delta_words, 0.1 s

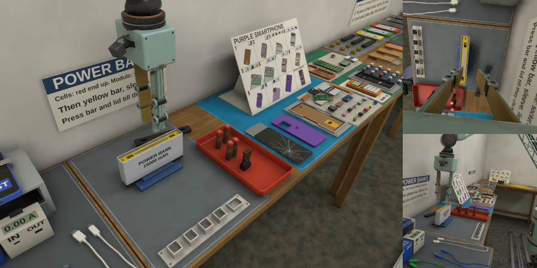R -116 436 627, -1 100 0, -63 0 78, 46. Camera 597, 2 61 79, 100 -3 0

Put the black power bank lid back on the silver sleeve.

R right 4 down 17 away 45 cw 5
